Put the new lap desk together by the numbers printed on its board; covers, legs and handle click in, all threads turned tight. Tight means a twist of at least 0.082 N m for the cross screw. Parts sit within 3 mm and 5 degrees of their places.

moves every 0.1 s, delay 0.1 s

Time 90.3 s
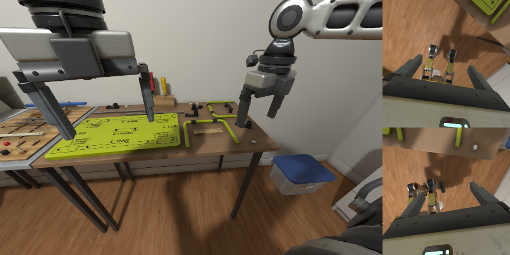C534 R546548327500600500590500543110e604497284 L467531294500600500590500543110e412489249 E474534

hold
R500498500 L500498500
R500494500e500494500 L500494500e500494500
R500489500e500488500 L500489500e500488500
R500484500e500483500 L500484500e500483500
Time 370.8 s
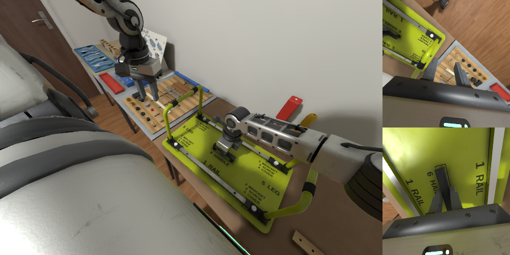C550 R536628318500600500567500574018e574550261 L464571340501600501406501533040e427470299 E541551

hold
hold
hold
hold
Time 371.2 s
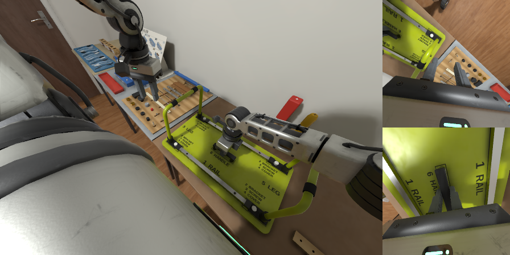C551 R536628317500600500567500574018e574549261 L464571340501600500406501533040e427470299 E541551

hold
R500500500
R501499500
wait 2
R500500500 L507498493500500500520e498500500
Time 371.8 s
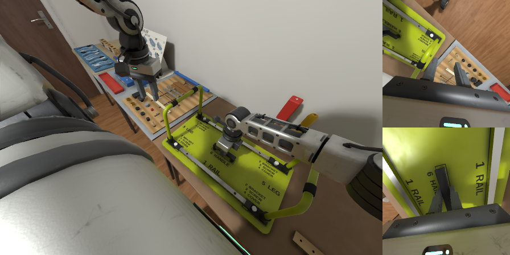C551 R536628317500600500567500574018e574549260 L464571340501600500406501533040e427470298 E541551

R500501500500499500515 L516496486e496501500
L523494480e495503501
R500499500 L526494478e495505502
R500489500 L522494481e495506504
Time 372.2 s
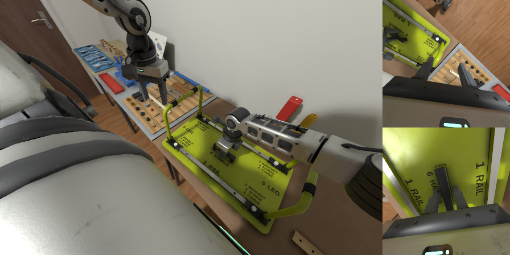C551 R536628317500600500566500575033e574550260 L471570334501600501406500533060e426471298 E541551

R501478498500500500526 L516496487e495506506
R506466490 L508498493e497504504
R513457481 Le498502502
R521453471
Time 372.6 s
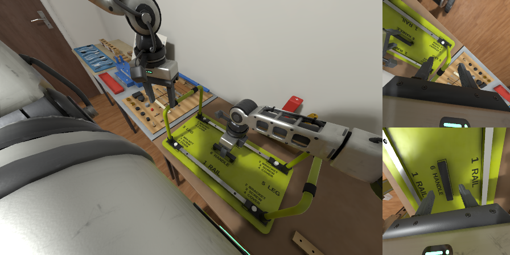C551 R539614313500600500566500575059e583541258 L477568329501600500406500533060e424473300 E541551

R524452464
R526453461
R527454460e535470465
R527454460e532469462
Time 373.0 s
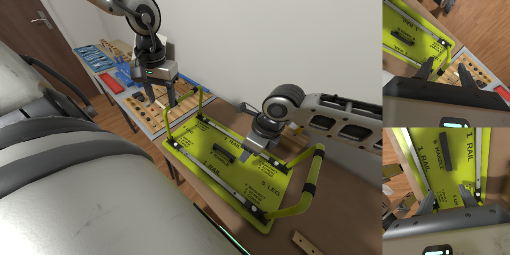C551 R549596299500600501566499575059e596532248 L477568329501600500406501533060e424473300 E541551

R526453461
R526456462
R524460465
R518469473
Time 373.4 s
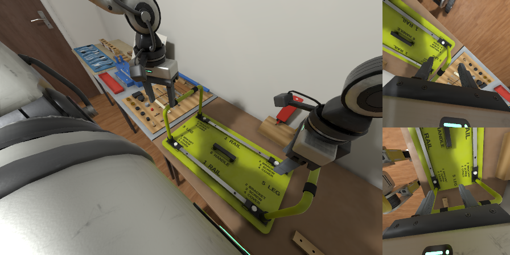C551 R560576282500600501566499575059e608520231 L477568329501600500406501533060e423473300 E541551

R512479482
R506490491
R502497498
hold
